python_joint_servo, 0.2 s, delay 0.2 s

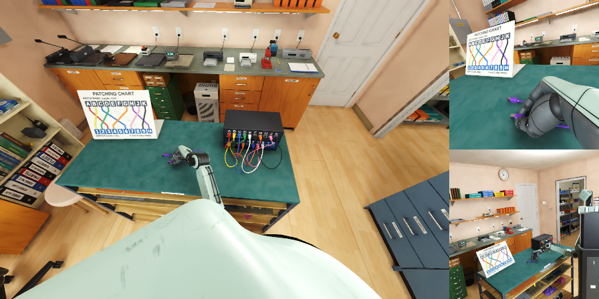R joints -79 13 95 29 -59 25, 64 639 877, -64 29 -71, 42 91 0, 0, tips 21 42 148, 22 68 150, 8 52 85, -13 49 75. Torso joints 633. Base. Head 59 52. Camera 69 64 1606, 32 53 -79, 86 -51 0
arm.servo_j([-1.370, 0.222, 1.656, 0.500, -1.036, 0.438])
arm.gripper.move(0.000)
arm.move_thumb(0.021, 0.042, 0.148)
arm.move_index(0.022, 0.068, 0.150)
arm.move_middle(0.008, 0.052, 0.085)
arm.move_ring(-0.013, 0.049, 0.075)
torso.move(0.633)
base.move(0.000, 0.000, 0.000)
head.move(1.030, 0.907)

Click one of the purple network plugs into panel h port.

arm.servo_j([-1.370, 0.224, 1.667, 0.496, -1.047, 0.445])
arm.move_thumb(0.020, 0.048, 0.146)
arm.move_index(0.023, 0.062, 0.148)
arm.move_middle(0.008, 0.052, 0.079)
arm.move_ring(-0.013, 0.050, 0.070)
